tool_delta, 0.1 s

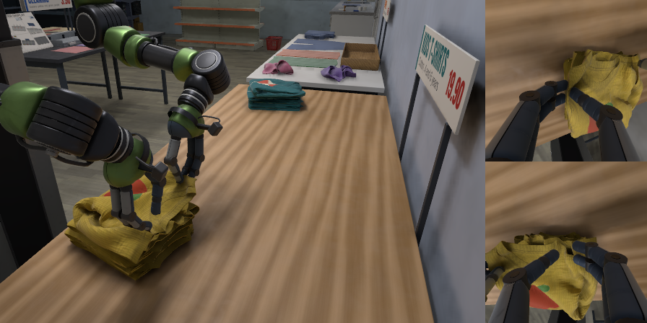R -168 378 536, 15 98 11, -46 16 -87, 20, tips 0 -19 145, 12 18 147, -12 18 147. L -126 382 690, -8 97 -23, -56 -24 -79, 0, tips 0 13 146, 12 -5 148, -12 -5 147. Base. Camera 504, 0 45 89, 100 0 0

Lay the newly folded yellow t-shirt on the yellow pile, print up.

R484494501499500495501t500500500i500501500m500501500 L500500500500500500499t500464477i500529482m500527484 B500500500
